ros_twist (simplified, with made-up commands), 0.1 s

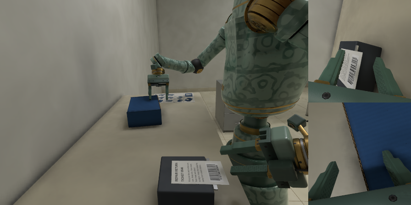R 456 -10 89, -7 57 -82, 99 17 4, 74. L 192 492 89, 86 -33 -38, -41 -4 -91, 48. Base. Camera 270 866 349, 22 -93 -30, -97 -21 -7

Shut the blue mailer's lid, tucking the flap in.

right_twist: {linear: {x: 0.004, y: 0.003, z: 0.005}, angular: {x: 0.00, y: 0.00, z: 0.00}}
right_gripper: {position: 0.074}
left_twist: {linear: {x: -0.014, y: 0.040, z: -0.001}, angular: {x: 0.00, y: 0.00, z: 0.00}}
left_gripper: {position: 0.048}
cmd_vel: {linear: {x: 0.000, y: 0.000}, angular: {z: 0.00}}
